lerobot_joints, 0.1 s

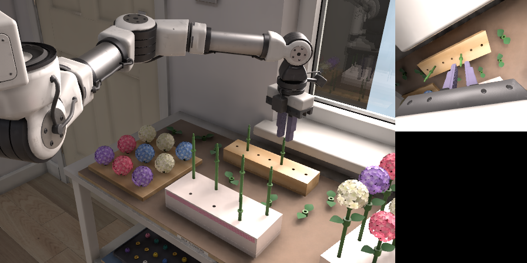R joints -38 96 98 76 83 84 143, 850 5 895, 0 1 -100, 0 -100 -1, 18. Torso joints 640. Base. Camera 120 -595 1408, 53 70 -48, 80 -60 0
{"j1.pos": -37.9, "j2.pos": 96.0, "j3.pos": 98.0, "j4.pos": 76.2, "j5.pos": 82.7, "j6.pos": 84.0, "j7.pos": 142.6, "grip.pos": 16, "t1.pos": 639.7, "forward.pos": 0.0, "left.pos": 0.0, "turn_left.pos": 0.0}

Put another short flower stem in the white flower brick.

{"j1.pos": -37.7, "j2.pos": 94.1, "j3.pos": 99.5, "j4.pos": 76.1, "j5.pos": 84.2, "j6.pos": 82.2, "j7.pos": 142.4, "grip.pos": 16, "t1.pos": 639.7, "forward.pos": 0.0, "left.pos": 0.0, "turn_left.pos": 0.0}
